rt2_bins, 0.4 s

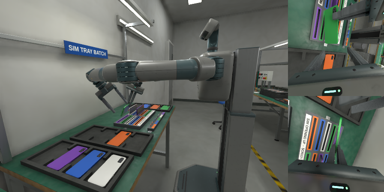R 625 138 940, 39 11 -92, 90 16 40, 8. L 614 285 967, -52 -27 -81, -75 -32 59, 95. Base. Camera 152 996 1193, 37 -91 -19, -93 -37 -2

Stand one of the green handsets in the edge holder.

0 132 120 98 119 155 106 254 99 180 80 156 60 76 67 128 128 128
